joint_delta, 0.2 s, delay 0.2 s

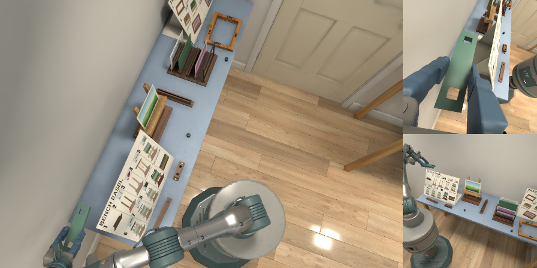R joints -17 52 54 -38 101 -53, 667 42 279, -20 -70 -69, -95 30 -3, 42. Torso joints 130. Base. Camera 336 101 1525, -10 -33 -94, -99 5 9

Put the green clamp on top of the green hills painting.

R486403535492565472490
